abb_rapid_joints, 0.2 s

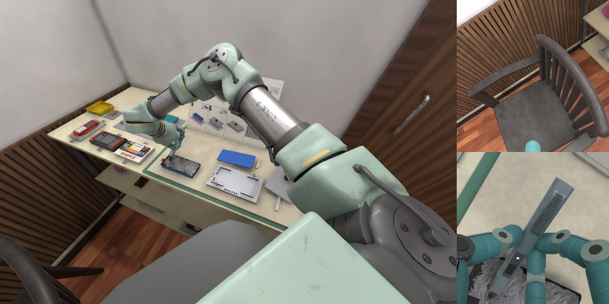R joints 102 8 -128 78 -127 88 13, 640 -154 93, 36 -43 -83, -82 -57 -5, 9, tips 0 -19 146, 6 7 143, -6 7 144. L joints 119 2 81 142 56 138 101, 353 490 335, 79 20 -58, 35 -92 17, 142, tips 0 82 147, 71 -41 147, -71 -41 147. Torso joints 382. Base. Head -33 47. Camera 93 -43 577, 57 -38 -73, -55 -83 0
T_ROB_R: MoveAbsJ [102.4,8.4,-128.2,77.8,-126.7,87.9,12.9], vmax, fine, tool0;
T_ROB_R: g_MoveTo 9.2;
T_ROB_R: Set_thumb [0.0,-18.7,146.4];
T_ROB_R: Set_index [6.4,7.1,143.3];
T_ROB_R: Set_middle [-6.0,7.2,143.5];
T_ROB_L: MoveAbsJ [119.3,1.8,81.2,142.5,55.8,137.5,100.8], vmax, fine, tool0;
T_ROB_L: g_MoveTo 142.1;
T_ROB_L: Set_thumb [0.0,82.0,146.6];
T_ROB_L: Set_index [71.1,-41.0,146.5];
T_ROB_L: Set_middle [-71.1,-41.0,146.5];
Set_torso [382.3];
Set_base [0.0,0.0,0.0];
Set_head [-33.5,46.8];

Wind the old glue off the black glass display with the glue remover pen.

T_ROB_R: MoveAbsJ [103.0,9.2,-128.4,80.1,-127.3,88.2,14.1], vmax, fine, tool0;
T_ROB_R: g_MoveTo 0.0;
T_ROB_R: Set_thumb [0.0,-5.0,140.1];
T_ROB_R: Set_index [-1.3,-0.9,137.7];
T_ROB_R: Set_middle [2.2,-0.9,137.6];
Set_base [-0.1,0.0,0.0];
